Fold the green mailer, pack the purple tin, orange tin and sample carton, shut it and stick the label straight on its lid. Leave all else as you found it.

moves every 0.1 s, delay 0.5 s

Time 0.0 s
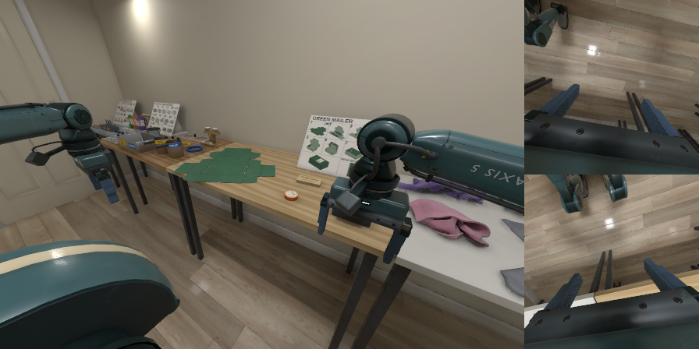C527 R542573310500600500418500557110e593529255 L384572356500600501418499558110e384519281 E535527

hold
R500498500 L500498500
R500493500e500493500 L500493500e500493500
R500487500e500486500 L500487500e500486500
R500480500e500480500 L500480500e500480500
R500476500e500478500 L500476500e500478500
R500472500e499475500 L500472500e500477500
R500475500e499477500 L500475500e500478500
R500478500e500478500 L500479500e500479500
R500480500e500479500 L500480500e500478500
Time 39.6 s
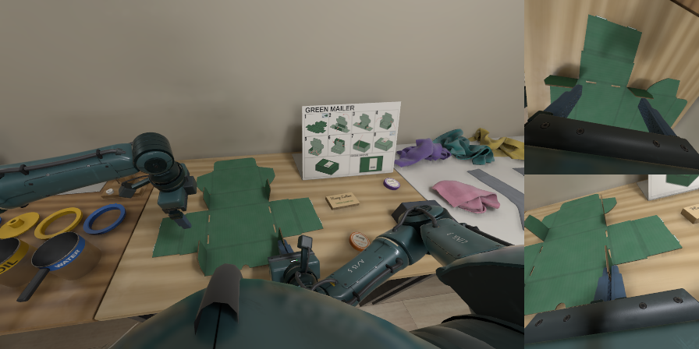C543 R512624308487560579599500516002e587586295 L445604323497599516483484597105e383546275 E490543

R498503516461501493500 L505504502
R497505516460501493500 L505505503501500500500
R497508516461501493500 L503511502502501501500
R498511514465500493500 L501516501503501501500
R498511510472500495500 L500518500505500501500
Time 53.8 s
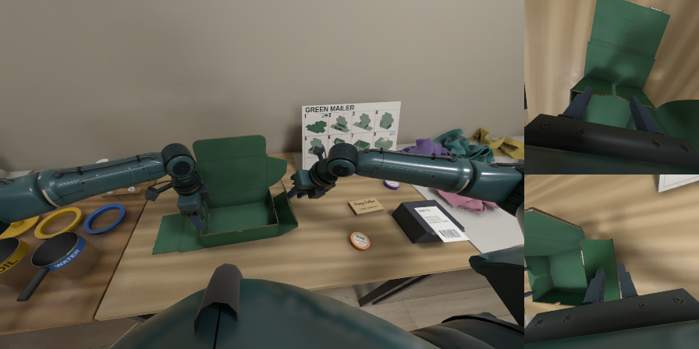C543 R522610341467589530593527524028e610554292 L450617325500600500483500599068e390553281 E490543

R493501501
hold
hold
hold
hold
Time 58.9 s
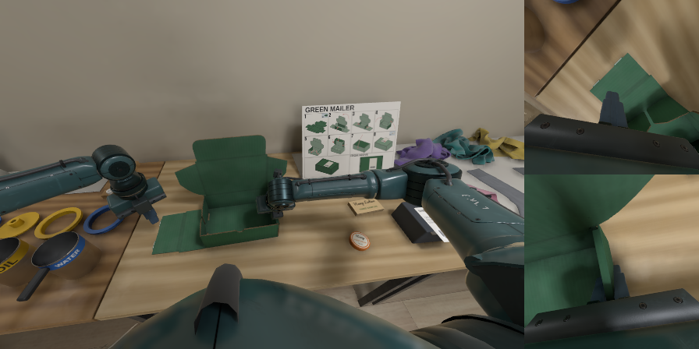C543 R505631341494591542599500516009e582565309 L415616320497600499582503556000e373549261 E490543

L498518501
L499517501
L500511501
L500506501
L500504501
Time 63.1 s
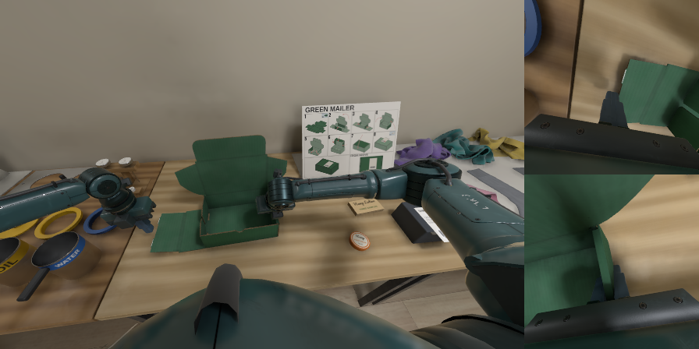C543 R505631341494591542599500516009e582565309 L408628320508600502598491516000e370552256 E490543

L508491502502500483500
L513486502503500478500
L518482503505501478500
L521481507513501486500
L523481511520501495500
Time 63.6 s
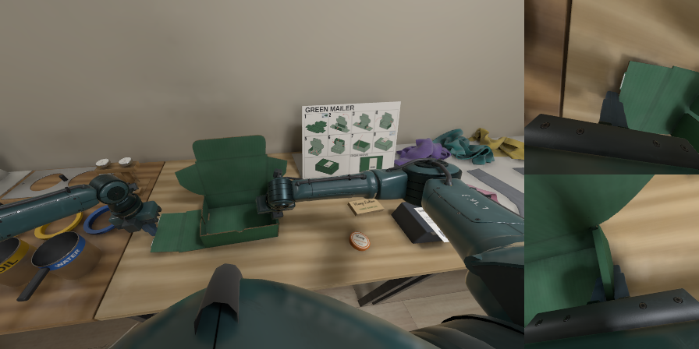C543 R505631341494591542599500516009e582565309 L410634321513599502598487516000e371554257 E490543

L524477511520501500500
L526474510515500502512
L528474509511499506500e501491507
L529476510508498510524
L532479510507497512500
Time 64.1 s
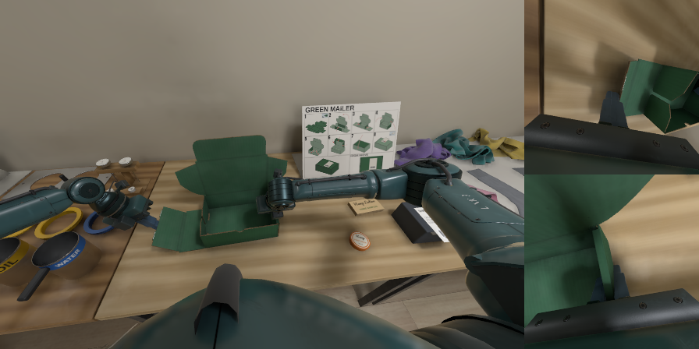C543 R505631341494591542599500516009e582565309 L417624323539590519591459509000e367554247 E490543

L530483510506495514521
L531487509504494514500
L531492508503494514516
L530497508503494513500
L526501507503495511500
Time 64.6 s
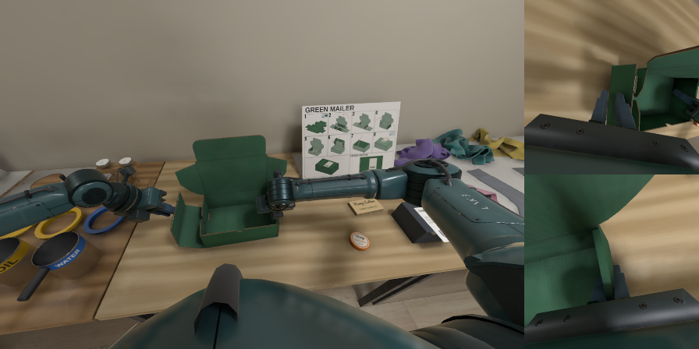C543 R505631341494591542599500516009e582565309 L430612327528589537595468503020e367551249 E490543

L516503504502497506500
L506503502500499503500
hold
L500502501499500500500
hold
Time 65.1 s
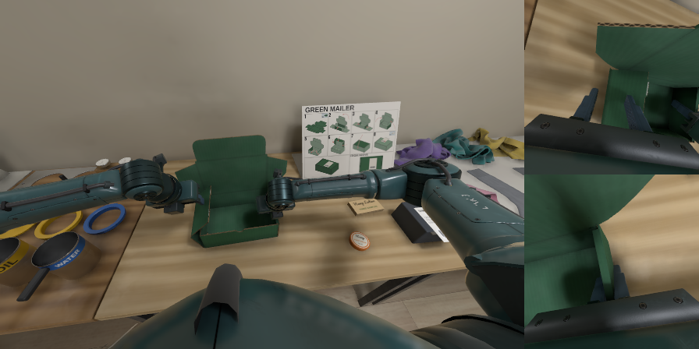C543 R505631341494591542599500516009e582565309 L446607330503589545599491511048e378551268 E490543

hold
L507513504499499503513
L513523507499498505500
L510528506
L502525504500499501512
L498524502
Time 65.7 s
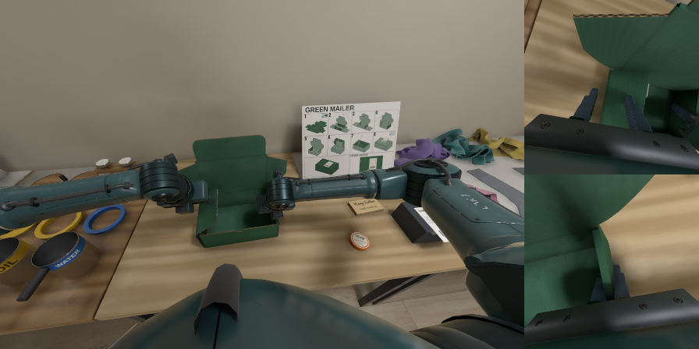C543 R505631341494591542599500516009e582565309 L449607331498589546599495514048e383552274 E490543

L498523501499500500494
L498522501
L497520501500500500486
L495518500
L494515500499500501484
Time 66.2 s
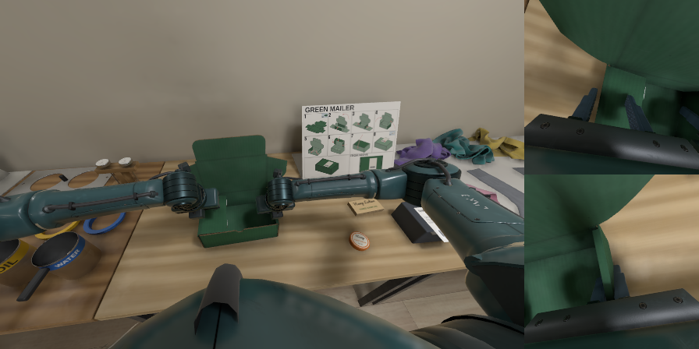C543 R505631341494591542599500516009e582565309 L452618332493589546599499516059e388558279 E490543

L495509500499500501500
L496503501500500501470
L492502500
L491501500
L492501501
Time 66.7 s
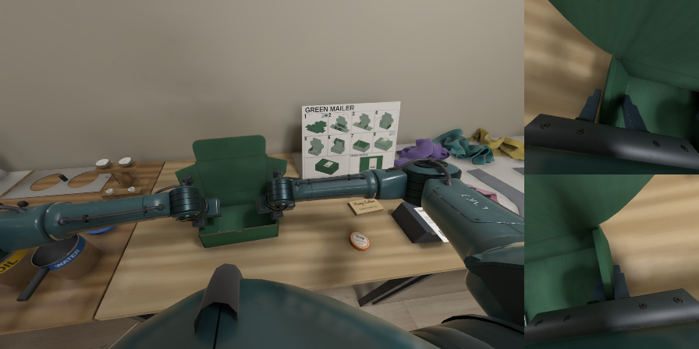C543 R505631341494591542599500516009e582565309 L451627332493589546599499516034e388562277 E490543

L493501501
L495501501499500502500
hold
L497502502
hold
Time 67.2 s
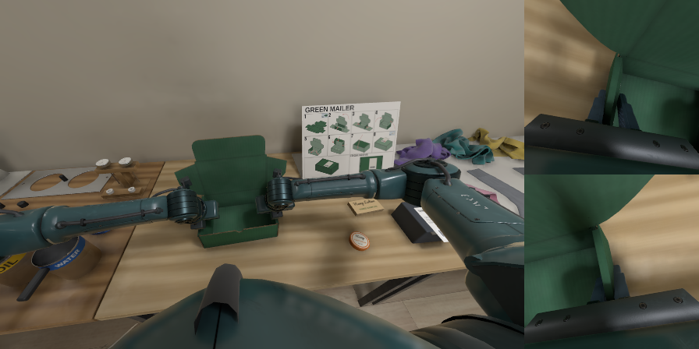C543 R505631341493591542599500516009e582565310 L450627332495589546599498515019e387561276 E490543

L499502502500500500497
L499506502
L499511502
L499516502500500499504
L499521502
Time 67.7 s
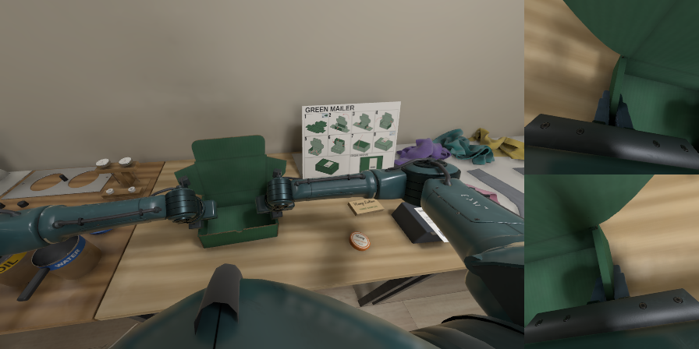C543 R505631341493591542599500516009e582565310 L449627332493589545599500516009e387561276 E490543

L499523501
L500523501
L500522501
hold
L499519502
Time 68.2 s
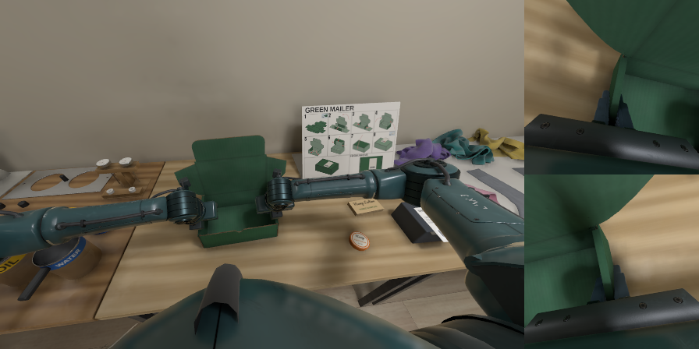C543 R505631341493591542599500516009e582565310 L449630332492588546599500516010e388563276 E490543

hold
hold
R501506502504501500516 L499509502502501500516
R501501502 L499502502
R501499502 L499498503
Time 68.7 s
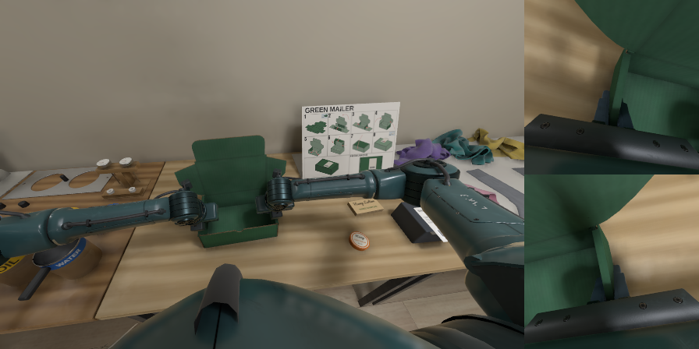C543 R505631341493591542599500516009e581565310 L449631332493590543599500516010e388563277 E490543

R500494501 L499493503e498494500
R500476497503500501500 L500477498
R501455492502500501540 L501460493
R508446492501504502540 L499451489
R517452495499509504540e518476497 L495452489500498500520
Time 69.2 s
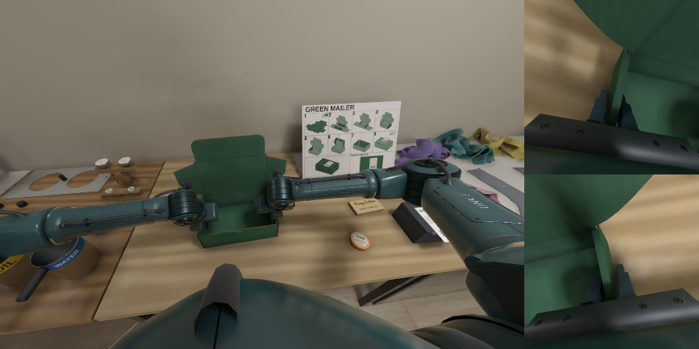C543 R505630340494590542599499515025e582565309 L449630331493590542599500516026e388562276 E490543

R533470505497521509540e529483488 L485461491496485495500
R547487513496532513536 L476471493491470489500
R554498518495538515500 L468478495488461485500
R555501519495538515500 L465482498488459484500
R554501519495537515500 L465484503488458484500
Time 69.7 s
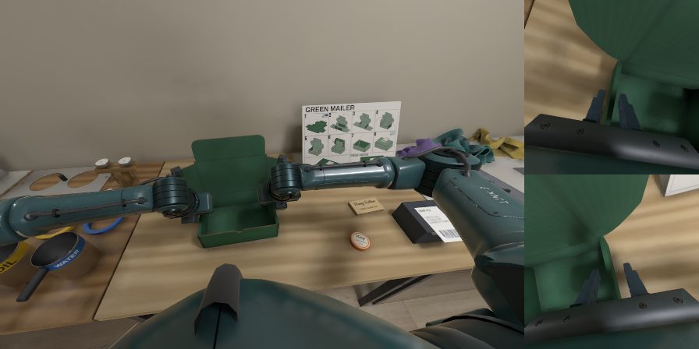C543 R508612338494589545599501511047e585559309 L448614328493589545599499516026e385555275 E490543

R554500519495536515500 L469484510488458484500
R555501519495536515500 L474484518488459484500e500494501
R555501519496536515500 L478485525488459484500e504493507
R555500518496537514500 L481485532488459484500
R554499517496537514500 L484486533489461485500
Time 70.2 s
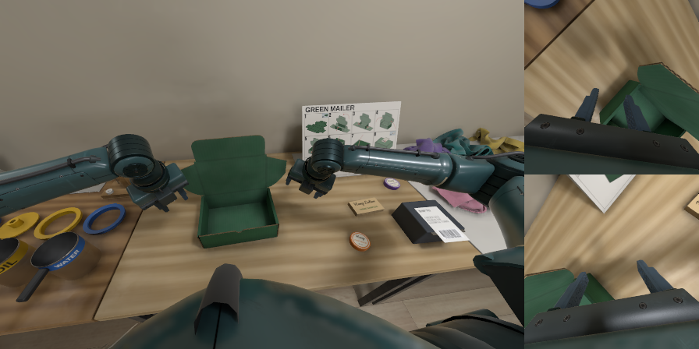C543 R533607345497592540585523454088e604554298 L434600325494597525571487569046e378549268 E490543

R555500517497540515500 L491492522493475490500
R556499517500544515500
R557498515501548515500
R556497515502549515500
R556497515502548515500 L499501500
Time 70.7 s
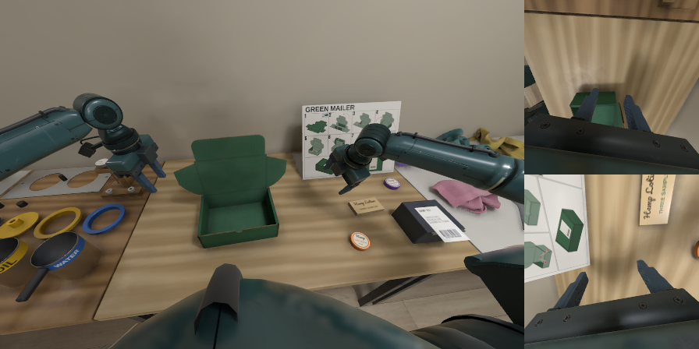C543 R564606355496594534522534409088e619551281 L421590339516599503493498600046e380546271 E490543

R557498515501548514500
R557498514501549514500e501495499
R556498514502549514500
R556498515502549515500
R552503514501547515500
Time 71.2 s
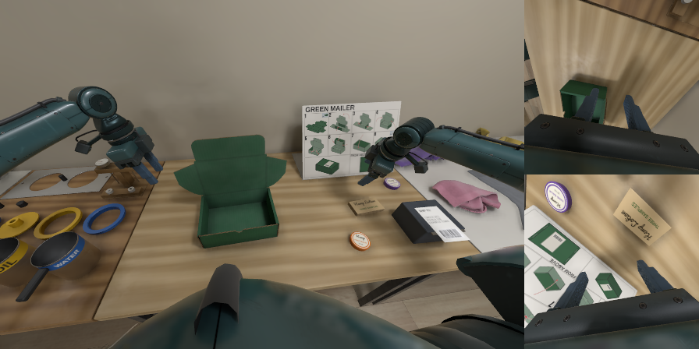C543 R591606363499593537445530422088e623548274 L420590341519598503485500599046e380546272 E490543

R541516511501536511500
R528530507501523506500
R514540504501510502500
R505541501
R500527500
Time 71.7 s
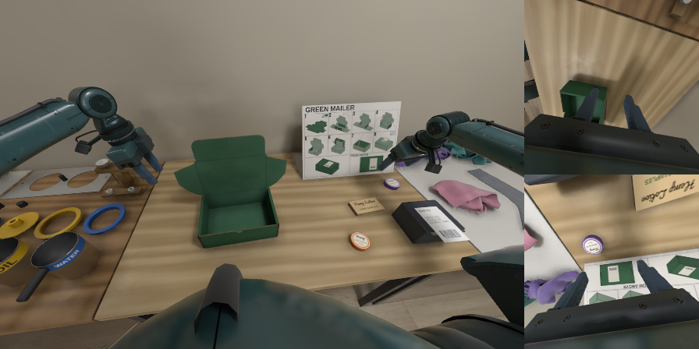C543 R621605370506593536400508497088e623548274 L420590341519598503485500599046e380546272 E490543

R500512500500500500500
hold
hold
R499500500
hold
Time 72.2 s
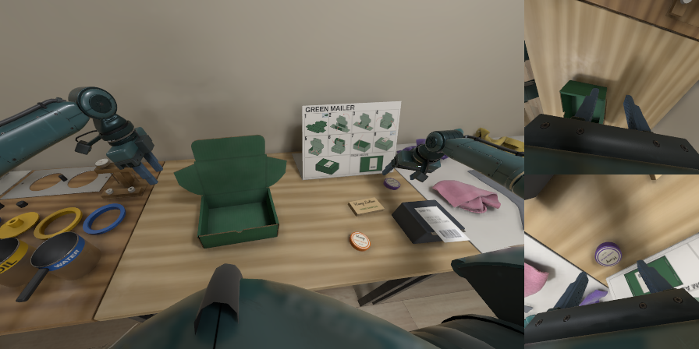C543 R631622373509593535404499526088e618554280 L420590341519598503485500599046e380546272 E490543

hold
hold
R500500499
L500499499
R501500499
hold
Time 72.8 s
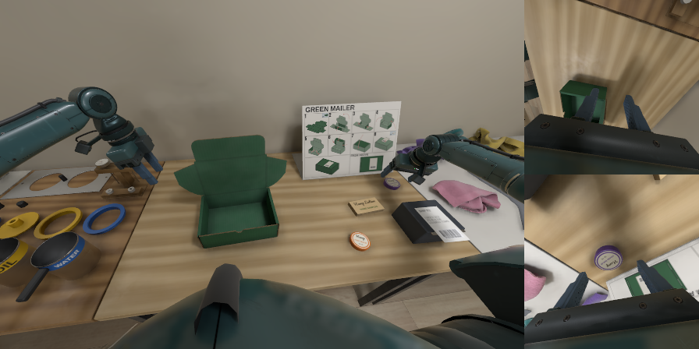C543 R631623373509593535404499527088e618555280 L420590341519598503485500599046e380546272 E490543

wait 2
R501511502500500500488
R503522503
R502525503
R501519502
R500510501
